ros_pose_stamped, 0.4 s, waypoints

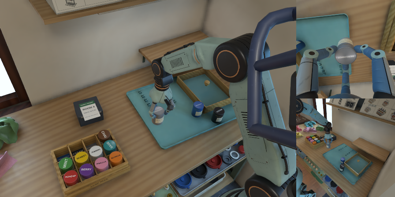R 501 -59 170, 0 0 -100, 75 66 0, 46, tips 0 -31 146, 27 16 146, -27 16 146. Base. Camera 15 490 974, 50 -50 -71, -66 -75 5
pose: {position: {x: 0.5013, y: -0.0593, z: 0.1696}, orientation: {x: 0.414, y: 0.910, z: 0.000, w: 0.003}}
gripper: {position: 0.0463}
thumb: {thumb_x: 0.0000, thumb_y: -0.0310, thumb_z: 0.1456}
index: {index_x: 0.0269, index_y: 0.0159, index_z: 0.1459}
middle: {middle_x: -0.0268, middle_y: 0.0159, middle_z: 0.1458}
base: {forward: 0.0000, left: 0.0000, turn_left: 0.000}

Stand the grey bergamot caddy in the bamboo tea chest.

pose: {position: {x: 0.5581, y: 0.0810, z: 0.1698}, orientation: {x: 0.450, y: 0.893, z: 0.003, w: 0.001}}
gripper: {position: 0.0313}
thumb: {thumb_x: 0.0000, thumb_y: -0.0027, thumb_z: 0.1321}
index: {index_x: -0.0093, index_y: -0.0059, index_z: 0.1229}
middle: {middle_x: 0.0090, middle_y: -0.0052, middle_z: 0.1231}
